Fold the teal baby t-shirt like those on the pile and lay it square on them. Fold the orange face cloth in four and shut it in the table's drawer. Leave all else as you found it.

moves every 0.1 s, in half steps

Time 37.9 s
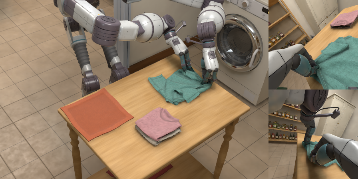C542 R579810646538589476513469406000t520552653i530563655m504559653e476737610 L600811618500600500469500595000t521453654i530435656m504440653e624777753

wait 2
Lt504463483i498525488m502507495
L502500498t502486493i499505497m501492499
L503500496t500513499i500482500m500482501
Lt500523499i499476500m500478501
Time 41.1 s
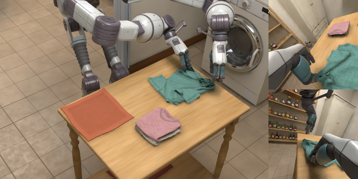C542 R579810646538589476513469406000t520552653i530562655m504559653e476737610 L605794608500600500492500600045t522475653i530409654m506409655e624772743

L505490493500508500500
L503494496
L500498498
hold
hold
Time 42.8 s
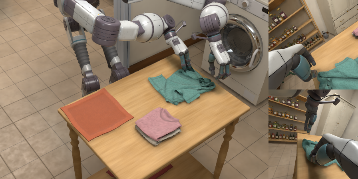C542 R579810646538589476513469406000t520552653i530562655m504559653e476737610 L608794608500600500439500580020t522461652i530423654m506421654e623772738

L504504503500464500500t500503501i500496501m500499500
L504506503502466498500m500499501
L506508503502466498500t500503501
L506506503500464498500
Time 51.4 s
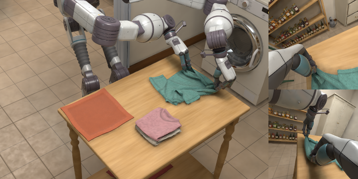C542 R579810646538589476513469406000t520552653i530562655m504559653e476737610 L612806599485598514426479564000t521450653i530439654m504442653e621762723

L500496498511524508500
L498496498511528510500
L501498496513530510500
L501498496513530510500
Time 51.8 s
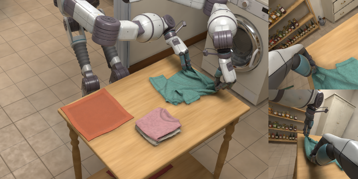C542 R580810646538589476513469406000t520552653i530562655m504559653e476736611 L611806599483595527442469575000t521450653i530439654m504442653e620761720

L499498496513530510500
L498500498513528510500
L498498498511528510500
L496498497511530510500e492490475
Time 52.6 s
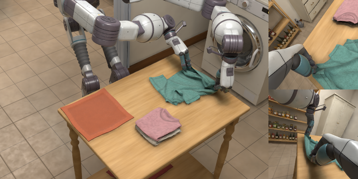C542 R579810645538589476513469406000t520552653i530563655m504559653e476737610 L610805599491589546483453587000t521449653i530439654m504442653e616759710

L498500500498532500500
L496500501498534500500
L494500499498534502500
L494502499498534502500
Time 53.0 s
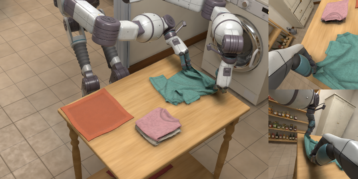C542 R580810646538589476513469406000t520552653i530563655m504559653e476737610 L610805599501589545505455589000t521450653i530439654m504442653e616760710

L496502499498534500500e499496496
L496500501500534500500
L496498501500532500500
L494502501498532502500
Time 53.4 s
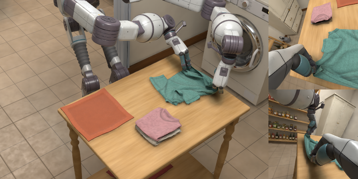C542 R579810646538589476513469406000t520552653i530563655m504559653e476737610 L610805599513590543527456586000t521450653i530439654m504442653e615760709

L496502501498534502500
L496502501498534500500
L496500499498534500500
L496502499498532502500
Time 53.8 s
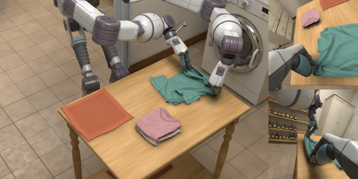C542 R580810646538589476513469406000t520552653i530563655m504559653e476737610 L609806599522590537547457577000t521450653i530439654m504442653e615761709

L496502501500528502500e499496496
L498502502500524500500
L498500500500518500500
L498502500500512500500
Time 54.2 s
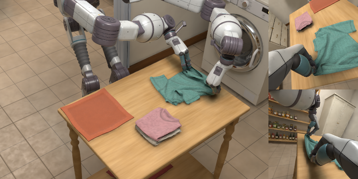C542 R580810646538589476513469406000t520552653i530563655m504559653e476737610 L608806599527591533559458568000t521449653i530439654m504442653e615761708

L500500500500506500500
hold
hold
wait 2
L498502500498504502500
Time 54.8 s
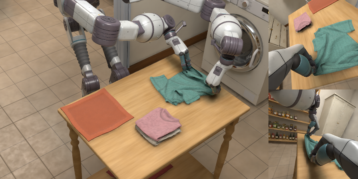C542 R580810645538589476513469406000t520552653i530563655m504559653e476737610 L609806599528591532560458568000t521449653i530439654m504442653e615761708

L496502501498506502500
L495504505495508503500
L493504505495512505500
L489506506493514507500
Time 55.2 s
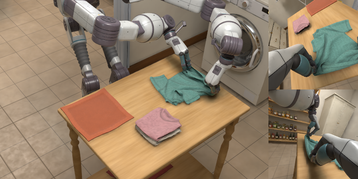C542 R580810645538589476513469406000t520552653i530563655m504559653e476737610 L608807600527592528565461565000t521449653i530439654m504442653e615762710

L485508506493516509500
L487510506493518509500
L489508506493518509500
L489508506493516509500
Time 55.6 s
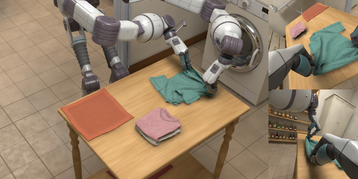C542 R580810645538589476513469406000t520552653i530563655m504559653e476737610 L605808601525595519575469558000t521449653i530439654m504442653e616765713

L491508507493514507500
L493504503495510505500
L496502501497506504500
L496502501
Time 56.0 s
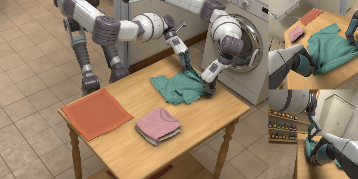C542 R580810646538589476513469406000t520552653i530563655m504559653e476737610 L603810602522597514581474553000t521449653i530439654m504442653e617767715

hold
hold
hold
L502502498497502504500t504469486i499519491m503505497
L502502498495502507500t501501499i500486503m500482503
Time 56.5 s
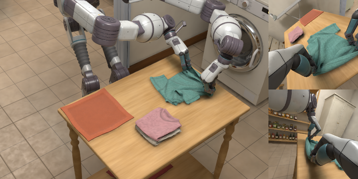C542 R579810646538589476513469406000t520552653i530563655m504559653e476737610 L603810602521597513581475553000t521449653i529439654m504441653e617768715

L504502501495500507500t500536503i501455503m500453504
L504500501495500507500t500552501i501447500m500445501
L504500501495500509500t500550499i500458497m502459498
L504502501495500509500t500527497i500480496m502480497
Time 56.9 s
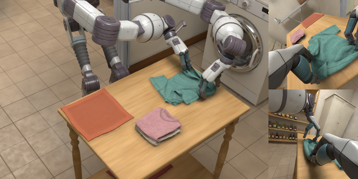C542 R580810646538589476513469406000t520552653i530562655m504559653e476737610 L603810601515598509583482553084t522493655i530389656m505388656e617769717

L504502501495500507500t500509498
L504500501495500507500m500498500e505500511
L504500501495500509500i500499500
L502500500495500509500
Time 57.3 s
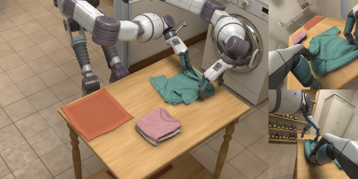C542 R579810646538589476513469406000t520552653i530562655m504559653e476737610 L604810601509599506584489554100t522502653i530382654m506382655e618770719

L502502500495500507500
L504502501495500507500
L504502501495500509500
L504502501495500509500
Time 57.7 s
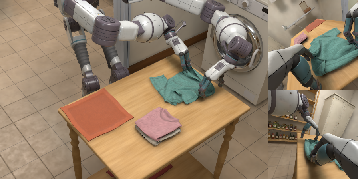C542 R579810646538589476513469406000t520552653i530562655m504559653e476737610 L604811601503600502584497554100t522502653i530382654m506382655e618772721

L504502501495500507500
L504502503495500507500
L506502503495500507500
L508500503495500509500
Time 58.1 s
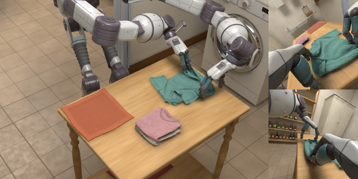C542 R579810646538589476513469406000t520552653i530562655m504559653e476737610 L605811601497600498584503554100t522502653i530382654m506382655e618774722

L506500503495500509500
L506502503495500507500
L507502505495500507500
L507502505495500509500
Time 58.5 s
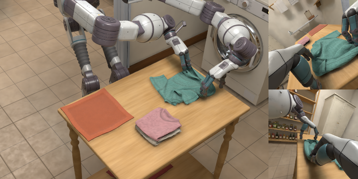C542 R579810645538589476513469406000t520552653i530562655m504559653e476737610 L606811602491599494584511554100t522502653i530382654m506382655e619776724

L507502505495500509500
L507502505495500507500
L506500503
hold
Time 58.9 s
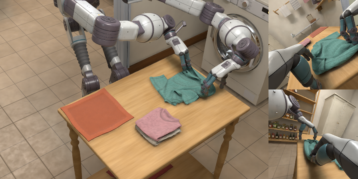C542 R580810646538589476513469406000t520552653i530562655m504559653e476737610 L607811603486599491583517553100t522502653i530382654m506382655e619778726

L500500500
hold
hold
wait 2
L502492500t500496500i500505500m500503500
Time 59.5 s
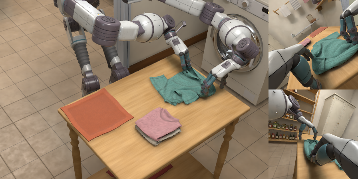C542 R580810646538589476513469406000t520552653i530562655m504559653e476737610 L607811603486599491583517553100t522502653i530382654m506382655e619778726

R498498498 L504482503t500492500i500508500m500507500
R497494495502498500500 L508470503500502502500t500489500i500511500m500510500
R497492495504498501500 L510462503500504502500t500489500i500511500m500511500e503478494
R495488493504500501500 L512456504498506500500t499489500i500511500m500511500
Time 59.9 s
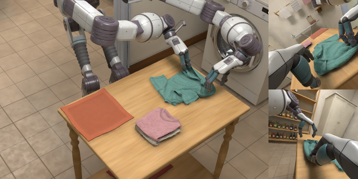C542 R579808645538590478514471405000t520552653i530563655m504559653e474736610 L609805603485598491584518552075t522490653i530395654m506393655e619776726

R493482491506500503500 L513456508498506500500t499489500i500511500m500511500
R492476489505502505500 L515466510500506502500t500490500i500511500m500511500
R492470487505502505500 L515474510499506504500t500491500i500505500m500511500
R490462484505502505500 L513478510497506504500t500498500i500505500m500505500
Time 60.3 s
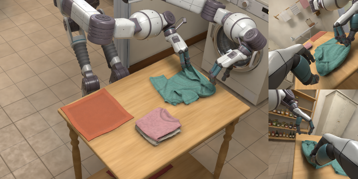C542 R577803643536592481513475404000t520552653i530563655m504559653e470733608 L612798605483598490586520547051t521478653i530406654m506407655e619772725

R488454482505502505500 L513480510497506504500t500498500i500503500m500504500
R486446482505502505500 L513480510499506504500t500498500i500503500
R484444482505502505500 L512484512499506504500t500501500i500499500m500501500
R485440480505504505500 L513486510t500494499i500504499m500503499
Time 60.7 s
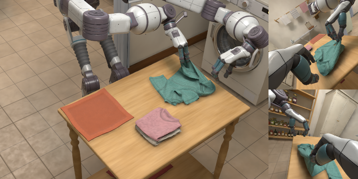C542 R574792639532593484513479403000t520552653i530563655m504559653e464727606 L614794608480597490587523543049t521478653i530408654m506409655e620771724

R485440480507504505500 L511488510500504502500t500499500i500501500m500500499
R485440480507502505500 L509488509497506504500t500497500m500501500
R485438480505502505500 L509488509497506504500t501491499i500505500m500503500
R486442482505502505500 L509490507499506504500t500499500i500499500m500499500
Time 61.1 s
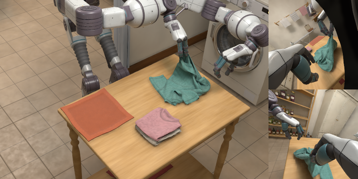C542 R570779635529595488511484402000t520552653i530563655m504559653e458720605 L616791610477597489588525540039t522471653i530412654m506411654e620771724

R486442482505502505500 L507492505499506504500t500502500i500499500
R486446482505502505500 L503494505499506504500
R486448482505504505500 L503492505500506502500
R488448484505504505500 L501492504500508502500
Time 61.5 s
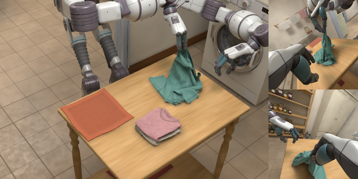C542 R567768631526596491510488401000t520552653i530563655m504559653e453715604 L617789611474596490589528536045t521475653i530410654m506409654e619770723

R488448484503502505500 L501492504497508504500
R488446484503502505500 L503496505499506504500
R488446484505502505500 L503496505500506502500
R488446484506502503500 L501494504500506502500
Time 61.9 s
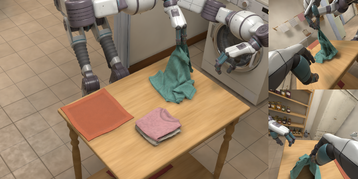C542 R565756628523597494509492401000t520552653i530563655m504559653e449710604 L617788612472595490590530531045t521475653i530410654m506409654e619770721

R486448484506502503500 L501494506499506504500
R488448484505502505500 L501496504499506504500
R488448484505502505500 L501496504500508502500e497494493
R488448484503504505500 L499496504500508502500e499490494
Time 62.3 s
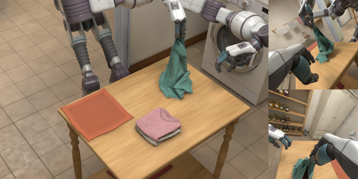C542 R562745625520598498508496400000t520552653i530563655m504559653e445705605 L618787613469595491591532526045t521475653i530410654m506409654e618769719

R488446482504504503500 L499498504499506504500
R490452486504502503500 L497498504499506504500
R492462489504502503500
R495472493 L498500502500504500500
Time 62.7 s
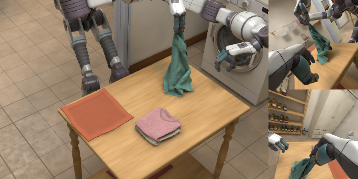C542 R559736623518598500506499400000t520552653i530563655m504559653e443701606 L617787613467594492591534523045t521475653i530410654m506409654e618769718

R497480495502500502500
R498490498
L502500500500500502500
hold
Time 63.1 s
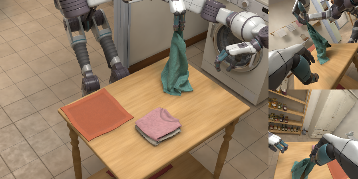C542 R559734622517598501506500400000t520552653i530563655m504559653e443700607 L617787614466594492591535522045t521475653i530410654m506409654e618769718

L500500500
hold
hold
hold
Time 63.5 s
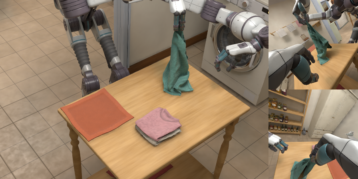C542 R559734622517598501506500400000t520552653i530563655m504559653e443700606 L617787614466594492591535522045t521475653i530410654m506409654e618769718

hold
hold
hold
hold
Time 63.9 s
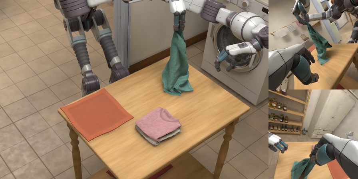C542 R559734622517598501506500400000t520552653i530563655m504559653e443700607 L617787614466594492591535522045t521475653i530410654m506409654e618769718

hold
hold
hold
hold
L495500503498496500500
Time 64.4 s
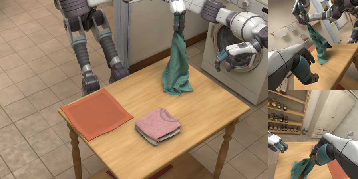C542 R559734622517598501506500400000t520552653i530563655m504559653e443700607 L617787614466594492591535522045t521475653i530410654m506409654e618769718

L491500507498492502500
L484502514497488504500
L477502519495484507500
L470502524495478509500
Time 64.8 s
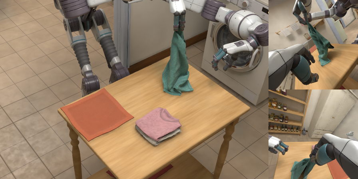C542 R559734622517598501506500400000t520552653i530563655m504559653e443700606 L613787616464592486587538530045t521475653i530410654m506409654e620772727

L466502527494474511500
L463502529492474511500
L463502529492472511500e512516599
L464502527492472511500e508510600
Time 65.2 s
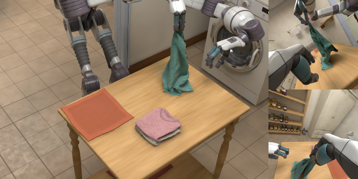C542 R559734622517598501506500400000t520552653i530563655m504559653e443700606 L605788622462589475577545545045t521475653i530410654m506409654e623777746

L461502529492472513500e506504598
L461504529492474513500
L463504529492474511500
L466502525492476511500
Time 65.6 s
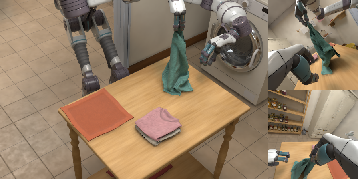C542 R559734622517598501506500400000t520552653i530563655m504559653e443700606 L598788627462585464564553556045t521475653i530410654m506409654e624777766

L471500520495480509500
L478502515495486507500
L486502510497490504500
L493502505498494502500
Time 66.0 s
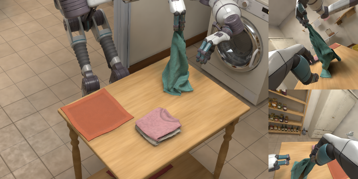C542 R559734622517598501506500400000t520552653i530563655m504559653e443700606 L593788630462582458555557561045t521475653i530410654m506409654e623775777

hold
hold
hold
L500500500504502503500t500497500i500502500m500503500
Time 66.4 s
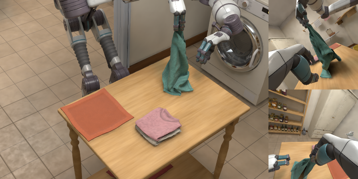C542 R559734622517598501506500400000t520552653i530563655m504559653e443700607 L593788630462582457555557561045t521475653i530410654m506409654e623775777

L498498498507502505500t500496500i500504500m500504500
L497496495513502508500t500496500m500504500
L497496495517502510500t500500501i500500501m500500501
L497492495522502513500t500492499i500504499m500502500
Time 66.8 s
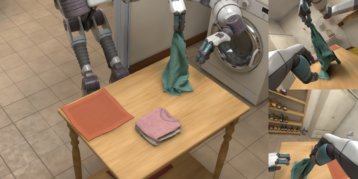C542 R559734622517598501506500400000t520552653i530563655m504559653e443700607 L592787630456583466552554566039t522472653i530412655m506412655e624775774

L495492495526502516500t500501500i500501500m500501500e505494468
L495492495526502518500t500498500i500502500e505492466
L495494495526502518500t501489498i500508499m500504499
L495494495526502516500t500500501i500501500m500501500
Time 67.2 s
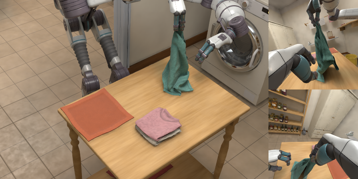C542 R559734622517598501506500400000t520552653i530563655m504559653e443700607 L591786630445582483547547575027t522464652i530419654m506415654e624774767

L493494493528504516500t500502500i500499500
L493492493528504516500t499506501
L493494493526502518500
L495494495526502518500
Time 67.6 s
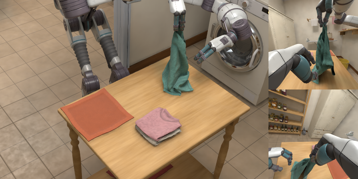C542 R559734622517598501506500400000t520552653i530563655m504559653e443700607 L589784629435576500544537582034t521469653i530416654m506415654e625775758

L495496495526502516500
L495496495526502516500
L493496495526504516500e499496467
L493494495526504518500e499494467
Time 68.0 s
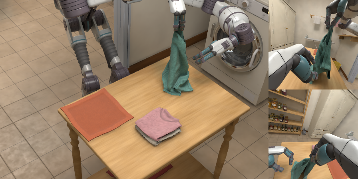C542 R559734622517598501506500400000t520552653i530563655m504559653e443700607 L587783629427566516542525587034t521469653i530415654m506415654e624775752

L493494495528502518500
L493498495528502516500
L493496495526504516500
L493496495526504516500
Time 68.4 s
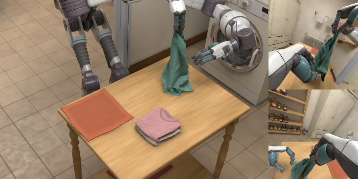C542 R559734622517598501506500400000t520552653i530563655m504559653e443700607 L585781628420552530542513590034t521469653i530415654m506415654e623776745

L492498497526502516500
L494498497522502515500
L494498497518502513500
L496498499515502510500
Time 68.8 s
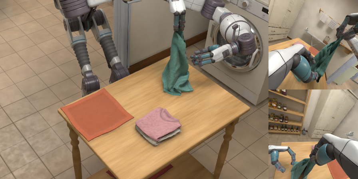C542 R559734622517598501506500400000t520552653i530563655m504559653e443700607 L584780628416539538542502591034t521469653i530415654m506415654e622777741

L498498500511502506500
L498500500
hold
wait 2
L498502498t500502500i500497500m500498500
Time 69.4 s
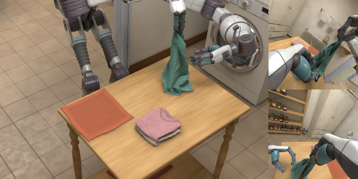C542 R559734622517598501506500400000t520552653i530563655m504559653e443700607 L584780628416536540543500590034t521469653i530415654m506415654e622777740

L495504495500502500500e499498494
L489506492500504500500e497500490
L485506492500504500500e498500486
L481508491500506500500
